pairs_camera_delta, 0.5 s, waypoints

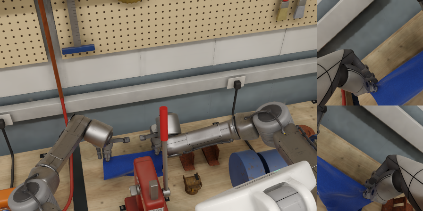R -8 168 1469, -1 80 60, -20 -59 78, 0, tips 17 40 135, 25 53 135, 6 54 136, -11 51 131. L -192 189 1447, 0 80 60, 18 59 -79, 0, tips 17 -41 136, 25 -55 136, 7 -54 136, -11 -51 132. Camera 1185, 0 -74 -67

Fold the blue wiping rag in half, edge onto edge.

R: position x=-9 y=-2 z=+71 rotation rx=+1.3 ry=-0.2 rz=+0.9 thumb thumb_x=+2 thumb_y=+16 thumb_z=-5 index index_x=-2 index_y=-9 index_z=-2 middle middle_x=+0 middle_y=-4 middle_z=-2 ring ring_x=+0 ring_y=+1 ring_z=+0 | L: position x=-9 y=-1 z=+70 rotation rx=+3.4 ry=-1.0 rz=+1.2 thumb thumb_x=+2 thumb_y=-18 thumb_z=-5 index index_x=-2 index_y=+9 index_z=-3 middle middle_x=-1 middle_y=+6 middle_z=-3
